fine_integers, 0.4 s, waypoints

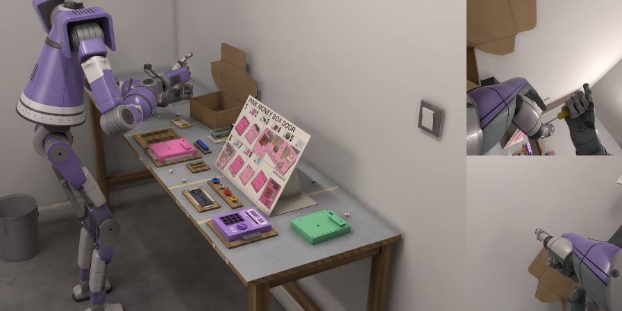R 433 -52 312, 50 86 8, 86 -51 11, 0, tips 67 94 80, 23 44 59, 5 42 50, -12 41 47. L 421 -68 215, -39 -84 38, -92 37 -14, 18, tips 15 -24 124, 15 -70 125, 7 -43 74, -10 -40 66. Base. Camera -492 -2390 1122, 40 81 -44, 90 -44 0
43348,-5198,31193,-14889,-9701,-17108,0,6732,9378,7996,2261,4377,5891,537,4225,5010,-1246,4138,4712,42051,-6763,21455,5937,-11082,11166,1767,1484,-2378,12423,1540,-6960,12544,653,-4331,7438,-989,-3994,6621,0,0,0

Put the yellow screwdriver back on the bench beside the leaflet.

43349,-5205,31155,-14901,-9695,-17104,0,6470,9537,7992,2317,4785,5633,507,4665,5224,-1261,4406,4674,41746,-7751,22852,6003,-8018,12619,1802,1472,-2374,12420,1543,-6868,12539,650,-4337,7454,-986,-3999,6553,5,-16,0
